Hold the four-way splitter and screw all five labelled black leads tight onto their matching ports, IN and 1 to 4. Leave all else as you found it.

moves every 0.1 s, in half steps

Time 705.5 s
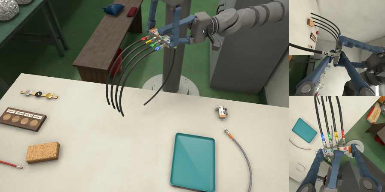C552 R511605395494600495436499577097e470566463 L509604396405496468503400502016e645610455

hold
hold
hold
hold
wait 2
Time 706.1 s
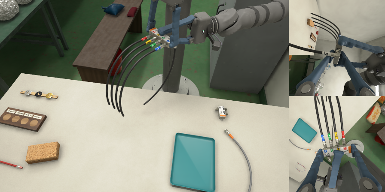C552 R511605395494600495436499577097e470566463 L509604396405496468503400502016e645610455

hold
hold
hold
hold
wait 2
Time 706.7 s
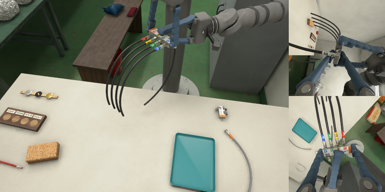C552 R511605395494600495436499577097e470566463 L509604396405496468503400502016e645610455

hold
hold
hold
L500500500500500500533
hold
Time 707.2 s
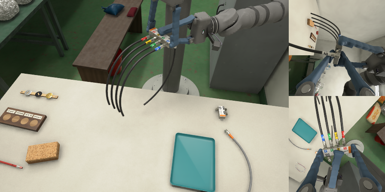C552 R511605395494600495436499577097e470566463 L509604396405496468503400502016e645610455

hold
hold
hold
hold
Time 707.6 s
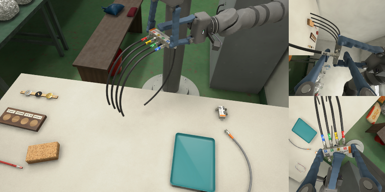C552 R511605395494600496436499577097e470566463 L509604396405496468503400502049e645610455

hold
hold
L504500505
L519500516
R496498498 L540502532
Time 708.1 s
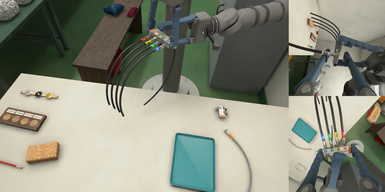C552 R511605395494600496436499577097e470566463 L510604396405496468503400502049e646610455

R477498493 L571504541
R450498483500498500500 L597504543
R420506472503488499500 L615504544e592526579
R398516463504478497500 L616504542e588532586
